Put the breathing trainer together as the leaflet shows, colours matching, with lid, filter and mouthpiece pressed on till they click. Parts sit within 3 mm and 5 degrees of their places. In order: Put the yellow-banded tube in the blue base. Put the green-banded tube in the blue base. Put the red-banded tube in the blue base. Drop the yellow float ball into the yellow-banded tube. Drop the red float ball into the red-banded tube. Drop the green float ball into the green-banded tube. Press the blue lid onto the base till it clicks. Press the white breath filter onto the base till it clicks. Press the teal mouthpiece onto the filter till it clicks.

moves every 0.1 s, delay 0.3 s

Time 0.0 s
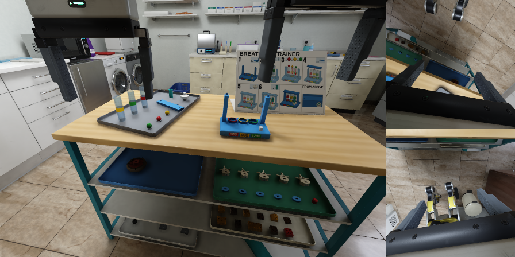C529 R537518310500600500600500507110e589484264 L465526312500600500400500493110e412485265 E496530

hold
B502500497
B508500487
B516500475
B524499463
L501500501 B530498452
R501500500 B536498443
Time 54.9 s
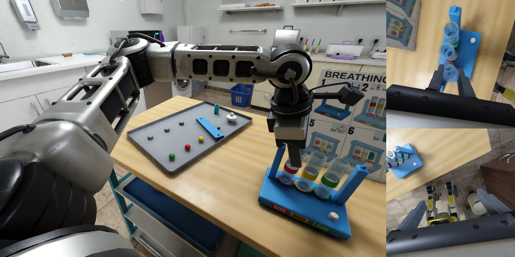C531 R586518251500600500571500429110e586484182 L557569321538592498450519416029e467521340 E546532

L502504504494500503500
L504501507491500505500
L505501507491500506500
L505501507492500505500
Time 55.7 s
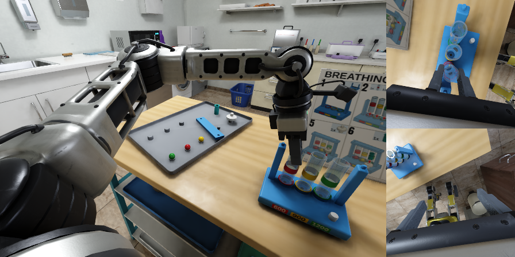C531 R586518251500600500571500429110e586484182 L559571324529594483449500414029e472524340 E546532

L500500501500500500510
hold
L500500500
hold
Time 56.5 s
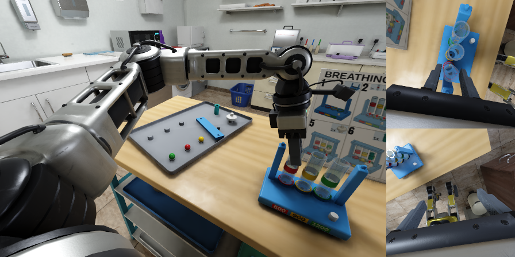C531 R586518251500600500571500429110e586483182 L559570324529594483449500414039e472524340 E546532

L469481532502487504503e473489500
L459494541503482506500e467496501
L456506544503479508500e468502501
L456513545502477508500e471505501
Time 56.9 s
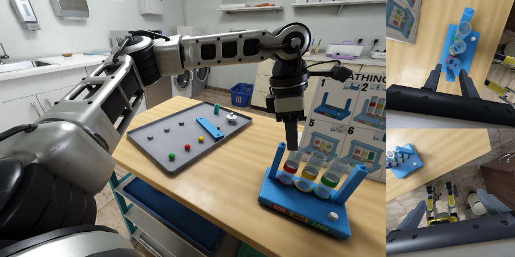C531 R586518251500600500571500429110e586484182 L550561334527596489462501408042e466519340 E546532

L456517544501476509500e474506500
L456519543501476510500e478506499
L457519543500476509500
L458519541499477508500
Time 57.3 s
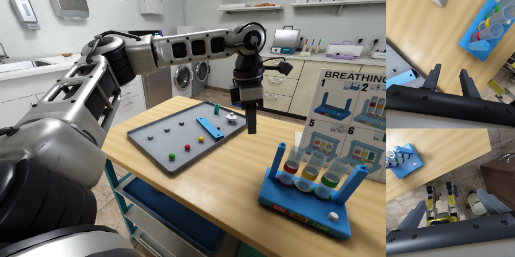C531 R586518251500600500571500429110e586483182 L530567354516599499497500400042e452521340 E546532

L459520538499480508500
L466520533499485507500
L473518526499489505500
L483516516500493503500
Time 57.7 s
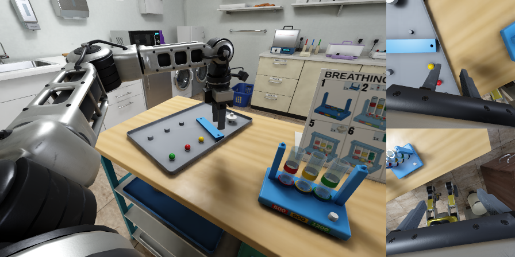C531 R586518251500600500571500429110e586484182 L511576371504600501529500404042e445525340 E546532

L491514509500496501500
L496508504
hold
hold
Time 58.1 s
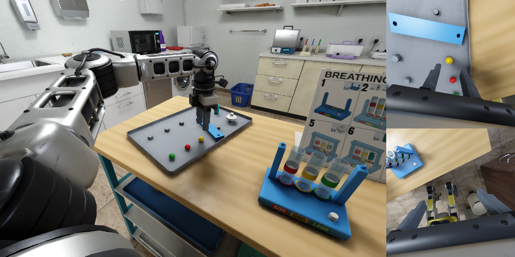C531 R586518251500600500571500429110e586484182 L505582378500600500538500408042e443528340 E546532

hold
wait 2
L501510499
L502520499
L501526499
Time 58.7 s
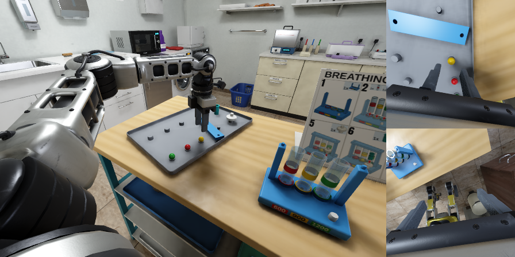C531 R586518251500600500571500429110e586484182 L505583378500600500539500408042e443528340 E546532

L500525499e501505501
L499520500e502502501
L500512500
L500506500
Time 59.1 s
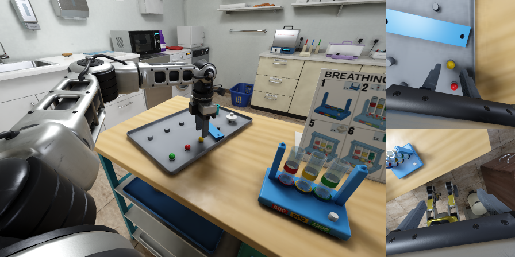C531 R586518251500600500571500429110e586484182 L505593377500600500538500408042e444531340 E546532

hold
hold
L500500500500499501467
hold
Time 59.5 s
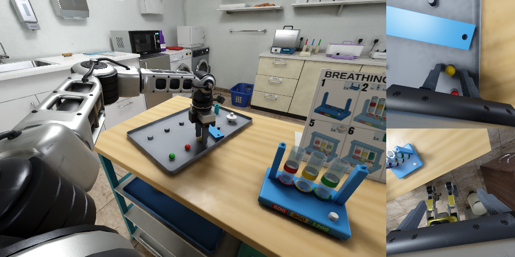C531 R586518251500600500571500429110e586484182 L505596378500600500538500408042e444531341 E546532

L500500500500500500500
L500500500
hold
hold
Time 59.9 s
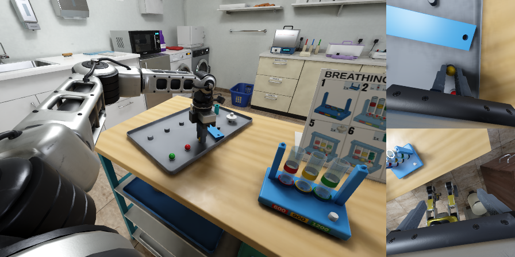C531 R586518251500600500571500429110e586483182 L505596378500600500539500408019e444531341 E546532

L500488500
L502475498
L511464490500501500500
L521460480500502500500
L530462472500502500500
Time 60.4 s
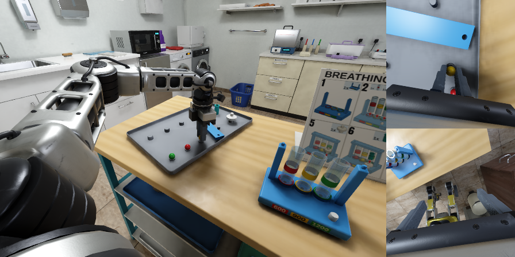C531 R586518251500600500571500429110e586484182 L505591377500600500539500408019e444530340 E546532

L535467467500502500500
L538471464500503501500
L539474464500503501500e531482498
L540476463500503500500e532482496
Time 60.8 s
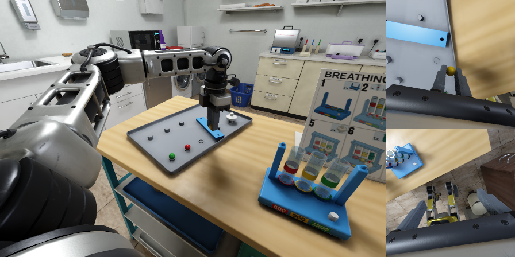C531 R586518251500600500571500429110e586484182 L518574366500600501536500407019e450523340 E546532

L540477462499503499500e534483494
L540478462499503499500e536484492
L541479462500503500500e539485489
L542481462500503500500e541486486
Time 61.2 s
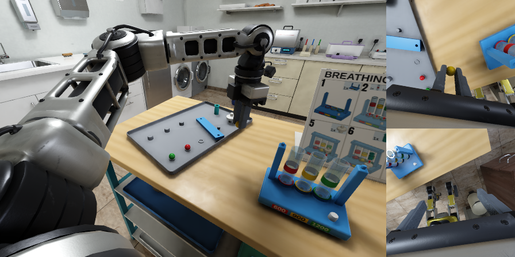C531 R586518251500600500571500429110e586483182 L538562347500600500531500405019e465516339 E546532

L542484461500503500500
L541490461
L539497464500502499500
L529509474
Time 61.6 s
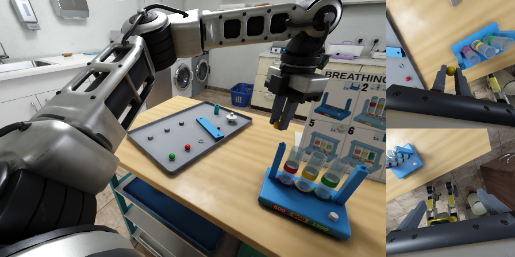C531 R586518251500600500571500429110e586484182 L554555332499600500527501404019e483509332 E546532

L517520484500501500500
L507522493
L502518498
L500510500
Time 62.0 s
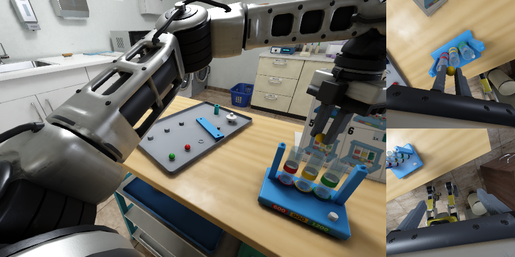C531 R586518251500600500571500429110e586484182 L567558320499600501525501403019e496510327 E546532

hold
hold
L500500501500500499512
hold
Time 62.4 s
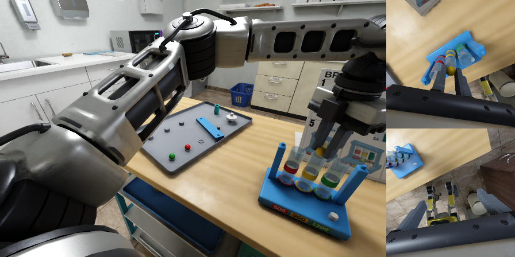C531 R586518251500600500571500429110e586484182 L568563319499600501525501403019e496512327 E546532

hold
hold
L499498500
L496489502
L490480506
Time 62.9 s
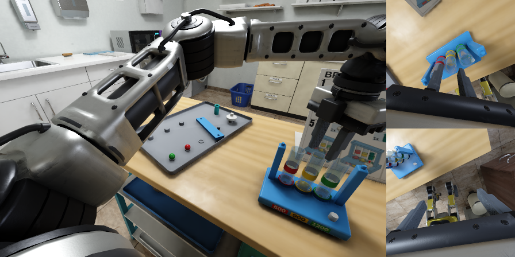C531 R586518251500600500571500429110e586484182 L568563319500600501525501403031e496512328 E546532

L475482516500501500500
L459490525500501501511
L450500531e451501519
L449507532499501500500e448505517
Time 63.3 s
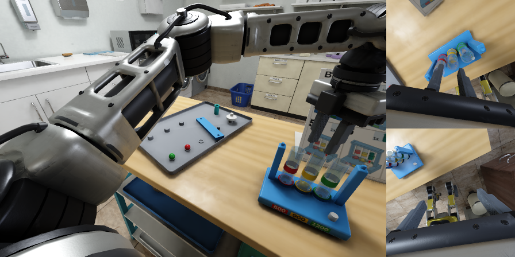C531 R586518251500600500571500429110e586484182 L564557322500600501525501403031e490510330 E546532

L449512531
L449515531500501500500
L450517531
L451518530500501501500
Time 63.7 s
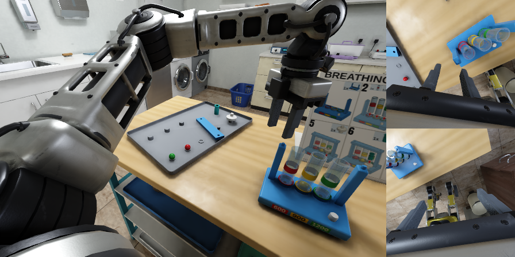C531 R586518251500600500571500429110e586484182 L539559337501600500523500403042e468513337 E546532

L451519530500502501500
L451520530
L452521530
L455521528500501500500e464515491
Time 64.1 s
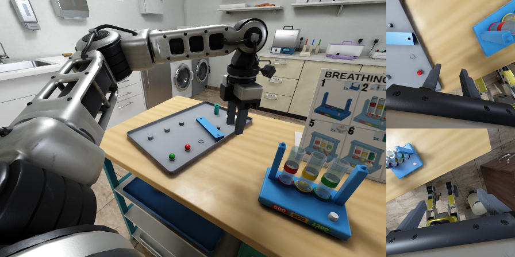C531 R586518251500600500571500429110e586484182 L517567350501600500521500402042e446521339 E546532

L462520523
L471519518
L482519511
L492515506
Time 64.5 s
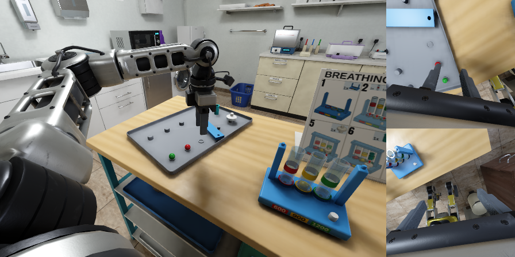C531 R586518251500600500571500429110e586484182 L497576362501600500520500402042e430528336 E546532

L497508502
hold
L500500500
hold
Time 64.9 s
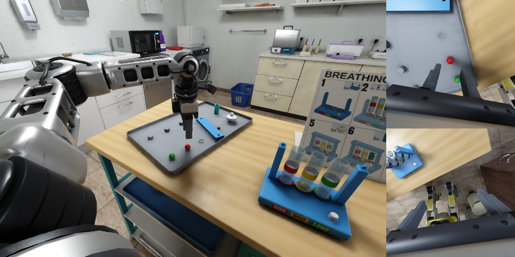C531 R586518251500600500571500429110e586484182 L492582366500600500520500402042e427531335 E546532

L500502500
L501510500
L501520500
L500526500
L500526499
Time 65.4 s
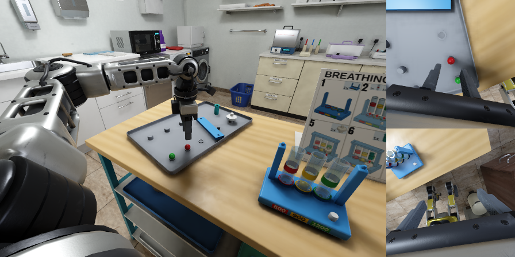C531 R586518251500600500571500429110e586484182 L492583366501600500520500402042e427532335 E546532

L500520499500500500500
L500513500
L501506500
hold
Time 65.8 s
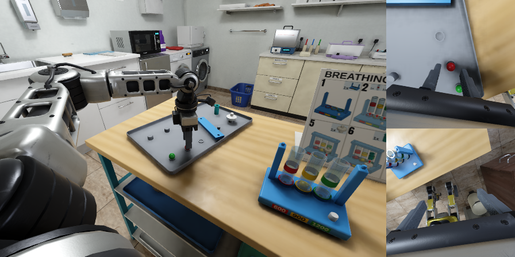C531 R586518251500600500571500429110e586483182 L492594365500600500520500402042e427534335 E546532

L500500500
L500500500500500500467
hold
hold
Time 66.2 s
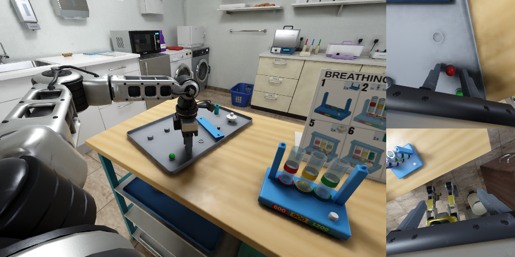C531 R586518251500600500571500429110e586484182 L493596365500600500520500402042e427535335 E546532

hold
hold
hold
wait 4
L500487500
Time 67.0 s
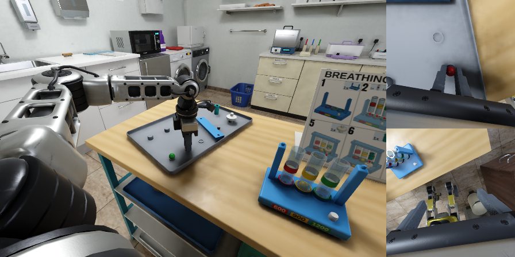C531 R586518251500600500571500429110e586484182 L493596365500600500520500402019e427535335 E546532

L503473498
L514462491
L527457484e519481506
L537459477500499501500e528477508
L543465473e535477508
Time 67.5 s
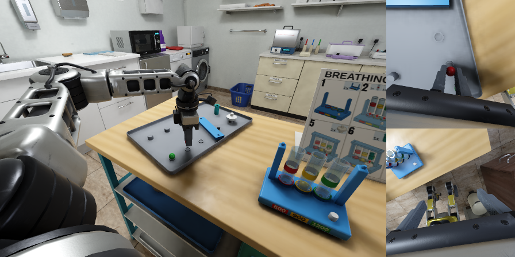C531 R586518251500600500571500429110e586483182 L497583363501600500520500402019e429532335 E546532

L547470472499499500500
L548471471
L548473470500499500500
L549475470
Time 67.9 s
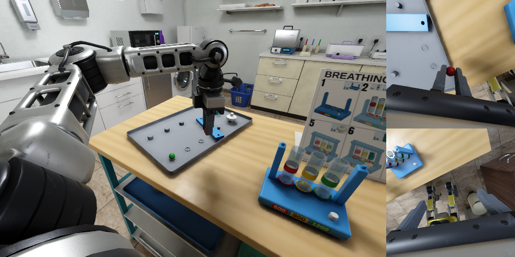C531 R586518251500600500571500429110e586483182 L516568351500600500522500402019e444522339 E546532

L550477469500499499500e548479493
L551479469500499499500
L551485469
L548493470500499500500
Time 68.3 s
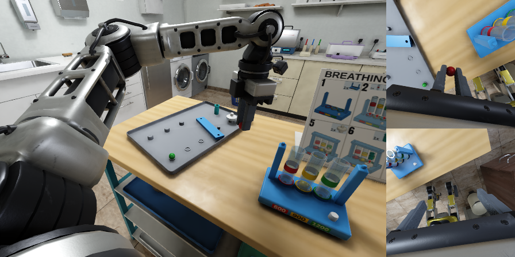C531 R586518251500600500571500429110e586483182 L536558339500600500523500403019e464513338 E546532

L537507477
L524519485
L511523494
L503519499
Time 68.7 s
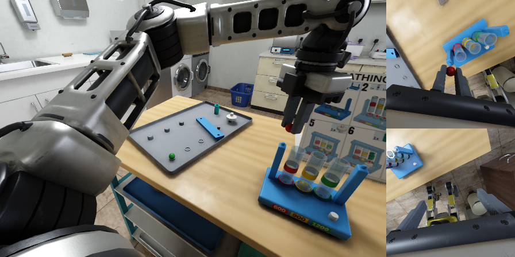C531 R586518251500600500571500429110e586483182 L557556326499600500524500403019e485509332 E546532

L500510500
hold
L500500500
hold
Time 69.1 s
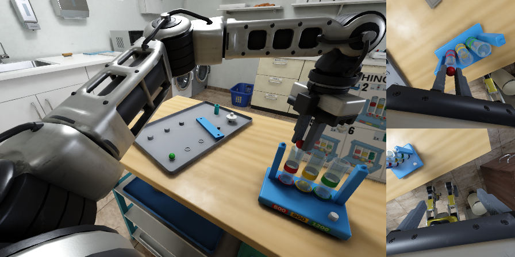C531 R586518251500600500571500429110e586483182 L559563324500600500524500403019e488513332 E546532

L500500500500500500512
hold
hold
hold
L499498501
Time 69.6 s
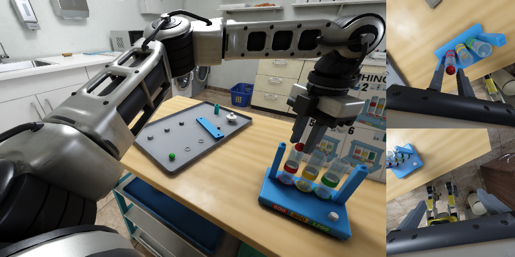C531 R586518251500600500571500429110e586484182 L559563324500600500524500403031e488513332 E546532

L497489502
L491481503
L473483509e473491506
L456490516500499500511e456495511
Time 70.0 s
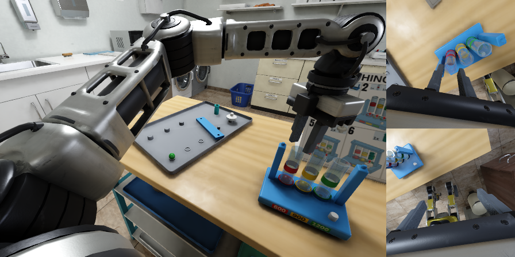C531 R586518251500600500571500429110e586483182 L558560325500600500524500403031e487512332 E546532

L448499520
L446507520500499500500
L445512520
L445515520500499501500
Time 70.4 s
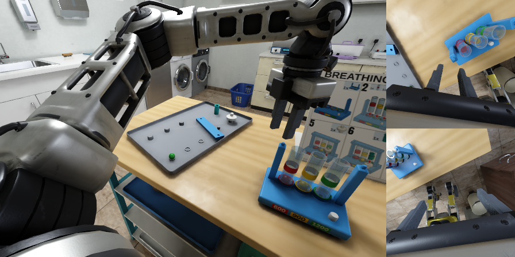C531 R586518251500600500571500429110e586484182 L542556331500600500525500403042e470510336 E546532

L446517520499498501500
L447518519
L448519519500499500500e451521491
L448520519
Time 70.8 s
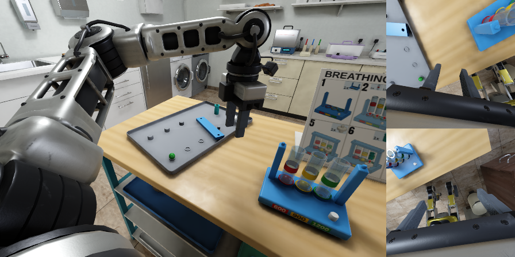C531 R586518251500600500571500429110e586483182 L517562340500600500527500404042e446519338 E546532

L450521518500499501500
L453521517500499501500
L461520514
L470520511
